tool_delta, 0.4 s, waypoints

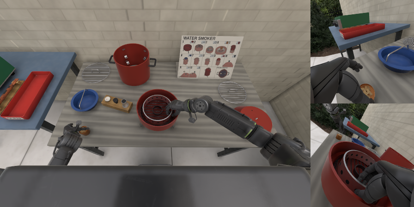R 88 628 309, -22 97 -6, -85 -16 50, 14, tips 12 26 104, 20 53 105, 5 52 105, -8 34 56, -18 33 50. L -428 670 245, 10 84 53, 98 -1 -18, 81, tips 13 11 103, 20 -89 104, 6 -89 105, -8 -33 56, -18 -33 50. Base. Head 0 59. Camera 754, 0 86 51, 100 0 0

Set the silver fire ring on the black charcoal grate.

R500498500499500500505t500494501i500500500m500500500r500500499l500500500 L497498499501499500500t500500500i500500500r500500500l500500500 B500500500 E499500
